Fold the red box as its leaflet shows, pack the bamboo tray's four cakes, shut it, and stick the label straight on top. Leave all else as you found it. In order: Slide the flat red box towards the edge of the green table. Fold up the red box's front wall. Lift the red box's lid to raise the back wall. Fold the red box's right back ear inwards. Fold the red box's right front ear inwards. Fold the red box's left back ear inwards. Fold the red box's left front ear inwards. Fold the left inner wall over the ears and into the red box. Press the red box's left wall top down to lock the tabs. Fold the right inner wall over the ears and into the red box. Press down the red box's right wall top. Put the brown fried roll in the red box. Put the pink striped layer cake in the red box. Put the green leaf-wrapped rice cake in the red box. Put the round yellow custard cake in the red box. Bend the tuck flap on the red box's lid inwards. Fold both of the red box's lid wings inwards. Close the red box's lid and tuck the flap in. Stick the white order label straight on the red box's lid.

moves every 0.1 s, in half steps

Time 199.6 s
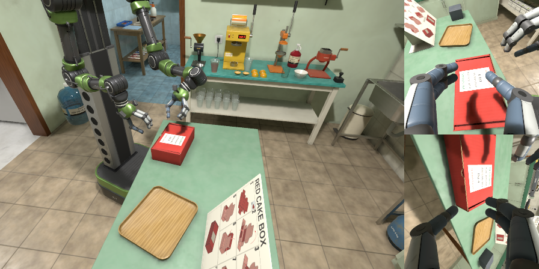C538 R436653455568572484570431483050t500466645i512533646m488533646e341614510 L471641466479558421411522540050t500534645i512467647m488467647e438608566

hold
hold
hold
hold
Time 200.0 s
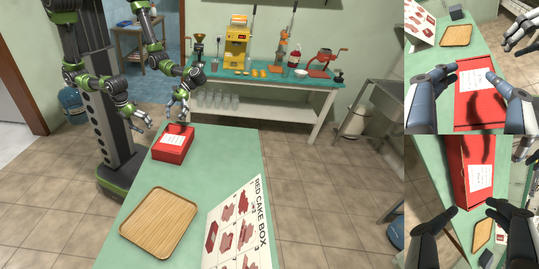C538 R436653455568572484570431483050t500466645i512533646m488533646e341614510 L471641466479558421411522540050t500534645i512467647m488467647e438608566

hold
hold
hold
hold
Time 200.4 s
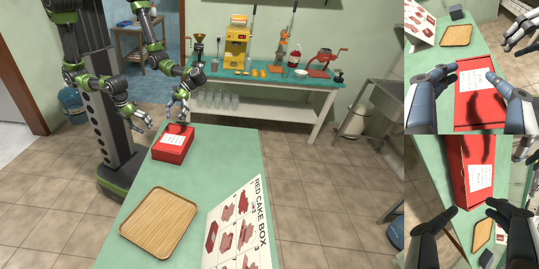C538 R436653455568572484570431483050t500466645i512533646m488533646e341614510 L471641466479558421411522540050t500534645i512467647m488467647e438608566

done
